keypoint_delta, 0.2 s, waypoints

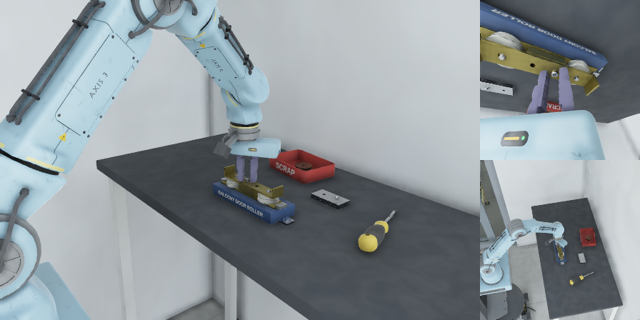R 11 348 886, 0 100 0, -96 0 28, 17. Base. Camera 412, 0 33 94, 100 -1 0

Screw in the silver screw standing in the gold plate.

R501500496500500517498500482 B500500500
